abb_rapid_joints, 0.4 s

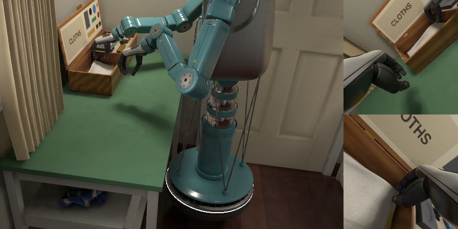R joints 41 11 -44 76 -3 -56 46, 622 -103 786, 21 0 -98, 98 2 21, 16, tips 15 31 124, 21 62 126, 4 63 126. L joints 17 37 -41 135 1 -86 51, 407 166 856, 12 0 -99, -99 4 -12, 16, tips 15 -31 124, 21 -63 126, 4 -63 125. Torso joints 300. Base. Camera 94 1512 1493, 8 -85 -52, -99 -13 7
T_ROB_R: MoveAbsJ [41.1,11.3,-44.2,75.6,-3.0,-56.2,46.0], vmax, fine, tool0;
T_ROB_R: g_MoveTo 16.4;
T_ROB_R: Set_thumb [15.2,31.2,124.5];
T_ROB_R: Set_index [21.1,62.4,125.6];
T_ROB_R: Set_middle [3.7,62.7,125.5];
T_ROB_L: MoveAbsJ [17.4,36.9,-41.4,135.5,1.2,-86.2,51.4], vmax, fine, tool0;
T_ROB_L: g_MoveTo 16.2;
T_ROB_L: Set_thumb [15.0,-31.5,124.3];
T_ROB_L: Set_index [21.2,-62.8,125.7];
T_ROB_L: Set_middle [3.6,-62.6,125.4];
Set_torso [300.2];
Set_base [0.0,0.0,0.0];

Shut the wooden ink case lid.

T_ROB_R: MoveAbsJ [41.2,14.4,-44.6,85.6,-2.8,-62.2,46.7], vmax, fine, tool0;
T_ROB_R: Set_thumb [14.9,30.4,124.5];
T_ROB_R: Set_index [20.8,63.0,125.2];
T_ROB_R: Set_middle [3.7,62.4,125.4];
T_ROB_L: MoveAbsJ [9.3,44.2,-40.4,136.7,-2.5,-75.9,54.3], vmax, fine, tool0;
T_ROB_L: g_MoveTo 16.5;
T_ROB_L: Set_thumb [14.9,-31.3,124.3];
T_ROB_L: Set_index [21.2,-63.1,126.1];
T_ROB_L: Set_middle [3.6,-62.5,125.4];
